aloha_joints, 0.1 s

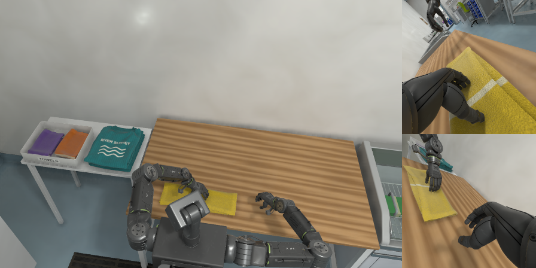R joints 40 85 -57 112 102 -28 -16, 472 -327 129, 9 26 -96, 84 49 21, 27, tips 13 19 105, 18 59 106, 3 59 105, -10 59 102, -23 61 92. L joints 92 14 -136 71 -11 31 90, 533 5 20, 0 -2 -100, 2 100 -2, 66, tips 12 0 105, 18 -79 105, 3 -79 105, -10 -79 102, -23 -78 90. Torso joints 730. Base. Camera -529 -100 1651, 69 7 -72, 13 -99 3
[1.602, 0.252, -2.378, 1.231, -0.199, 0.543, 1.565, 0.82, 0.012, 0.000, 0.105, 0.018, -0.079, 0.105, 0.003, -0.079, 0.105, -0.010, -0.079, 0.102, -0.023, -0.078, 0.090, 0.690, 1.484, -0.996, 1.949, 1.775, -0.491, -0.285, 0.33, 0.013, 0.019, 0.105, 0.018, 0.059, 0.106, 0.003, 0.059, 0.105, -0.010, 0.059, 0.102, -0.023, 0.061, 0.092, 0.730, 0.000, 0.000, 0.000]

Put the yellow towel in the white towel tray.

[1.584, 0.257, -2.355, 1.222, -0.239, 0.546, 1.587, 0.82, 0.012, 0.000, 0.105, 0.018, -0.078, 0.105, 0.003, -0.079, 0.105, -0.010, -0.079, 0.102, -0.023, -0.078, 0.090, 0.754, 1.486, -1.063, 1.948, 1.781, -0.486, -0.287, 0.33, 0.013, 0.019, 0.105, 0.018, 0.059, 0.106, 0.003, 0.058, 0.106, -0.010, 0.059, 0.102, -0.023, 0.061, 0.091, 0.730, 0.000, 0.000, 0.000]
